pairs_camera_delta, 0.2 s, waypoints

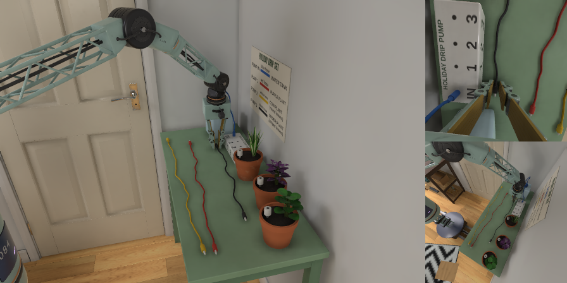R 19 10 1582, 1 82 57, -98 11 -14, 19. Camera 776, -3 -88 -47

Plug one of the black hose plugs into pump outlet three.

position x=-1 y=+1 z=+1 rotation rx=+0.1 ry=+0.4 rz=-0.2 grip=-19
